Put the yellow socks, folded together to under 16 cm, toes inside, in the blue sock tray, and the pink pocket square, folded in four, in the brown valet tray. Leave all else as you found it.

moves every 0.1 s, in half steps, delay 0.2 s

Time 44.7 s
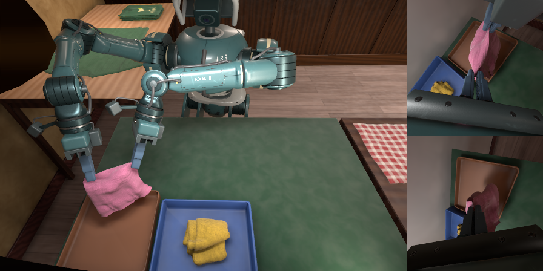C547 R423618325505590456466543584003e398569421 L447618334467578447466542584007e540576376

R479516426476524487500 L489518399474524486500e469536494
R484524419476520487500 L492526394474520488500e465540497
R490530417474518488500 L497532395474518488500e457546498
R493538424478516489500 L500540403478514487500
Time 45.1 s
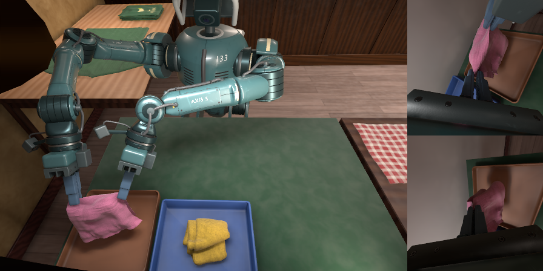C547 R418621310503580440487559579003e399574416 L443621313464572441488559580007e533584374

R495546440484512490500 L501546423482512488500
R497550480495508495500 L502552469495506495500
R497550523508504499500 L503552518510502499500
R500540555516500500500e471494521 L505542550516500500500
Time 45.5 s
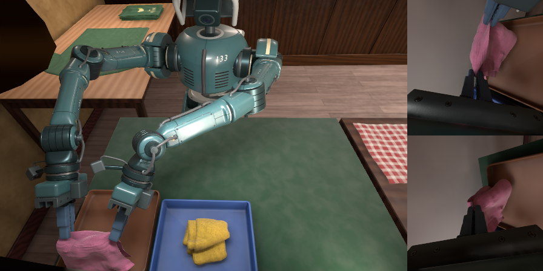C547 R417629294503570429502571570003e405584408 L442629293463566435503571570007e523595375

R502532566520500499500 L505534564520498499500
R502530570522500499500 L506532568522498499500
R502532570522500501500e468498527 L504532570522500499500
R502536568522500501500 L504536566520500497500e521492495
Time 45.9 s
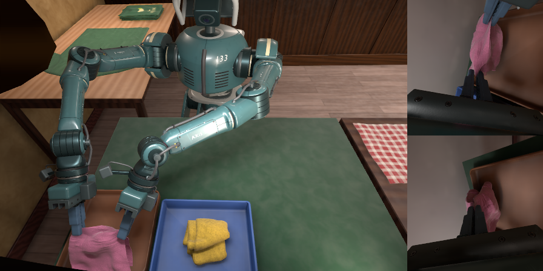C547 R417638302503576435504564576003e400584411 L443638301462572442504564577007e528596372

R501540564520500499500 L503540562520498497500
R503542560520500499500 L505544560522498499500
R502544556520500499500 L504548556520500499500
R503544550518498499500e483516509 L503546548518500499500
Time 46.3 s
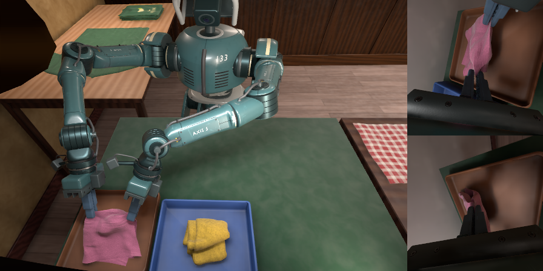C547 R418645316503585447504553585003e394583416 L443645315464580452504553585007e533595371

R502544542516498500500e483524507 L504544540514500500500
R501542532512500500500e488522502 L502540530512500498500
R499534522508500501500 L501534520508500499500
R500520514 L499520510
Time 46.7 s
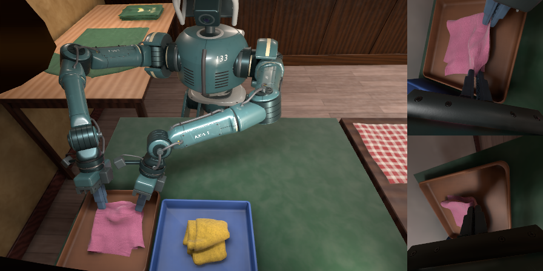C547 R418655326504591458504542591003e391586418 L444655325464585463504541591007e535599370

L501508504
R500502502502500500500
hold
hold
